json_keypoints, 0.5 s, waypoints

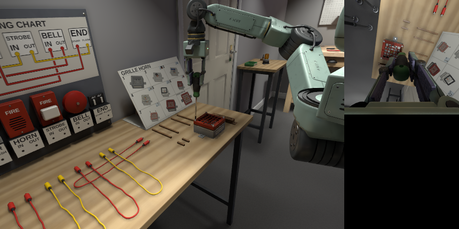R 667 -26 238, 0 1 -100, 89 46 1, 31. Base. Camera 130 483 449, 73 -52 -44, -60 -80 -6
{"arm": {"points": [666.9, -27.6, 358.1, 644.9, -38.1, 237.9, 690.1, -14.7, 238.3]}, "base": [0.0, 0.0, 0.000]}

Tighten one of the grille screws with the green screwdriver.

{"arm": {"points": [668.4, -23.6, 353.0, 653.1, -9.1, 233.1, 684.1, -37.3, 233.0]}}
